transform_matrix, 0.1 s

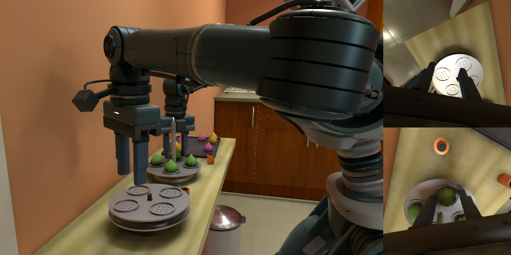R 458 -50 912, 0 0 -100, -76 -65 0, 46. L 408 358 1004, 2 0 -100, 82 -57 2, 46. Base. Camera 188 800 1188, 24 -95 -21, -97 -25 1
right matrix: 0.654 -0.757 0.001 0.458 -0.757 -0.654 0.002 -0.050 -0.001 -0.002 -1.000 0.912; gripper: 0.046
left matrix: 0.571 0.820 0.017 0.408 0.821 -0.571 -0.003 0.358 0.007 0.016 -1.000 1.004; gripper: 0.046
base: 0.000 0.000 0.000

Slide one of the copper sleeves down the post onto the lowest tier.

right matrix: 0.655 -0.756 0.002 0.458 -0.756 -0.655 0.003 -0.050 -0.001 -0.004 -1.000 0.919
